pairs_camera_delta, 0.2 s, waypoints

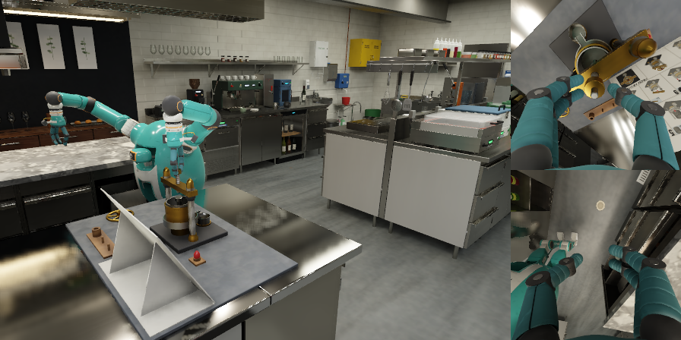R -1047 -150 1821, 0 95 31, -90 -14 41, 37, tips 0 -28 145, 12 26 147, -12 27 147. L -290 -1 1248, 0 96 29, 5 29 -95, 34, tips 0 26 145, 12 -25 147, -12 -25 147. Base. Camera 658, 0 -95 -30

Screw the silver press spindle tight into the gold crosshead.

R: position x=+0 y=+0 z=+0 grip=+1 thumb thumb_x=+0 thumb_y=+0 thumb_z=+0 index index_x=+0 index_y=+0 index_z=+0 middle middle_x=+0 middle_y=+0 middle_z=+0 | L: position x=+1 y=+0 z=+0 rotation rx=-0.2 ry=-24.8 rz=-7.7 grip=+1 thumb thumb_x=+0 thumb_y=+0 thumb_z=+0 index index_x=+0 index_y=+0 index_z=+0 middle middle_x=+0 middle_y=+0 middle_z=+0 | base forward=-1 left=+0 turn_left=+0.0
